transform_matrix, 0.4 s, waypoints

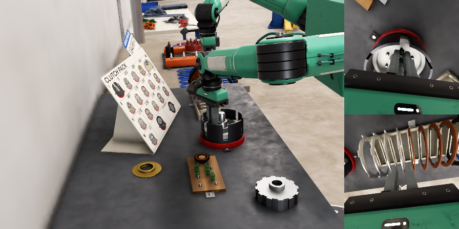R 504 -232 1046, -1 1 -100, -1 -100 -1, 16. L 539 78 937, -1 0 -100, 50 -87 0, 11. Camera 699 1196 1450, -2 -92 -39, -100 5 -7
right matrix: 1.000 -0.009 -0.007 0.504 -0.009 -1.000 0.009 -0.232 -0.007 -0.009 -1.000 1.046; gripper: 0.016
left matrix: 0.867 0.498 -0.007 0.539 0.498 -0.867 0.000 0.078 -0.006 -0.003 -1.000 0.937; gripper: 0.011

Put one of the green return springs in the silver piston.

right matrix: 1.000 -0.009 -0.006 0.504 -0.009 -1.000 0.009 -0.232 -0.007 -0.009 -1.000 1.047
left matrix: 0.867 0.498 -0.004 0.539 0.498 -0.867 -0.002 0.079 -0.005 0.000 -1.000 0.926; gripper: 0.000
